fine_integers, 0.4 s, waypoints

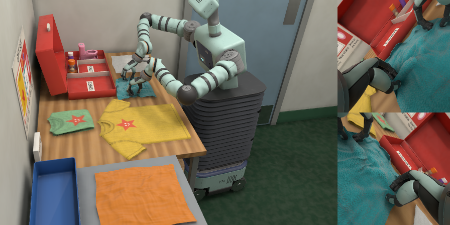R 536 -159 791, 0 1 -100, 100 9 0, 16, tips 13 27 103, 17 55 104, 4 58 104. L 550 15 791, 0 0 -100, -97 26 0, 11, tips 14 -30 102, 18 -52 104, 3 -56 104. Base. Camera 985 1469 1671, -34 -77 -55, -93 36 7
53633,-15942,79145,-21207,-23137,-65,1642,1345,2747,10279,1743,5534,10414,359,5763,10412,55031,1495,79138,19102,-24935,57,1119,1385,-3027,10205,1776,-5217,10383,338,-5595,10398,0,0,0

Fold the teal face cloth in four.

53556,-15948,78920,-21177,-23109,-2,238,1349,3592,10078,1743,4837,10329,360,5312,10399,55023,1495,79080,19096,-24931,32,0,1390,-3636,10079,1777,-4639,10333,337,-5085,10392,0,-5,1
